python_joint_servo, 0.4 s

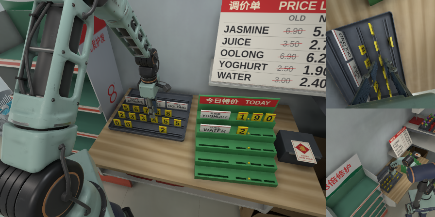R joints -40 39 0 105 1 36 -94, 405 314 87, 0 1 -100, -73 -69 -1, 26. Torso joints 436. Base. Camera 155 -230 658, 36 64 -68, 85 -53 -5
arm.servo_j([-0.697, 0.679, -0.004, 1.831, 0.012, 0.622, -1.645])
arm.gripper.move(0.026)
torso.move(0.436)
base.move(0.000, 0.000, 0.000)

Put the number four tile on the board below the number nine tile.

arm.servo_j([-0.695, 0.715, -0.001, 1.830, 0.009, 0.587, -1.643])
